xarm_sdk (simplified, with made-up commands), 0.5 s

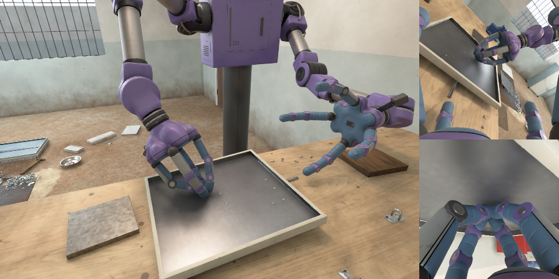R 691 -417 29, 50 39 -77, 2 89 46, 0, tips 0 -5 175, 9 6 177, -4 15 181, -15 0 181. L 728 -140 144, 3 -100 -4, 0 -4 100, 195, tips 0 110 179, 110 0 179, 0 -110 179, -110 0 179. Camera 1119 -535 374, -85 28 -44, 33 94 -3
right.set_servo_cartesian([690.9, -417.0, 29.3, 149.1, 25.6, 164.0])
right.set_gripper_position(0)
right.move_thumb(0.0, -4.7, 175.4)
right.move_index(8.6, 5.7, 177.4)
right.move_middle(-3.7, 14.5, 180.7)
right.move_ring(-14.6, 0.2, 181.2)
left.set_servo_cartesian([728.2, -139.7, 144.3, 92.5, 0.1, 2.0])
left.set_gripper_position(850)
left.move_thumb(0.0, 109.8, 178.8)
left.move_index(109.8, 0.0, 178.8)
left.move_middle(0.0, -109.8, 178.8)
left.move_ring(-109.8, 0.0, 178.8)

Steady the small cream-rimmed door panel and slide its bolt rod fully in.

right.set_servo_cartesian([689.7, -412.7, 10.9, 149.6, 24.8, 164.3])
right.set_gripper_position(24)
right.move_thumb(0.0, -16.5, 182.9)
right.move_index(8.8, -5.2, 178.3)
right.move_middle(0.0, 10.2, 178.7)
right.move_ring(-10.2, 0.0, 178.7)
left.set_servo_cartesian([728.7, -159.8, 136.0, 92.1, 0.1, 1.8])
left.move_middle(0.0, -109.9, 178.8)
